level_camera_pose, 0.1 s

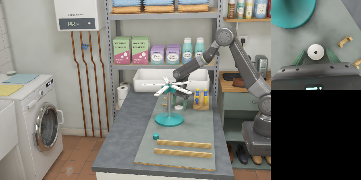R 251 795 1760, -11 99 -9, -67 0 75, 74. Base. Camera 819, -1 36 93, 100 4 0
R563699690489599491433500575074 B500500500

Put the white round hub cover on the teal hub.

R563699690489599491433500574034
